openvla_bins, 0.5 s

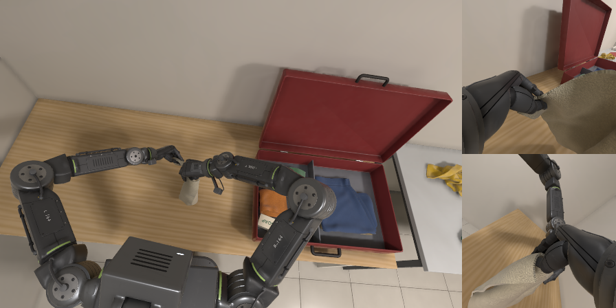R -168 90 892, -39 39 83, -91 -27 -31, 0, tips 11 30 103, 17 37 104, 3 40 106, -11 39 103, -23 40 92. L -214 29 1021, 59 57 57, -40 82 -40, 0, tips 12 -33 105, 19 -44 106, 2 -40 106, -11 -38 103, -23 -40 91. Base. Camera 1965, 12 -44 -89

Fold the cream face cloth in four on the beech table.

121 133 131 128 133 125 0 128 128 128 128 128 128 128 128 128 128 128 128 128 128 128 124 115 123 142 127 188 0 128 128 128 128 128 128 128 128 128 128 128 128 128 128 128 128 128 128
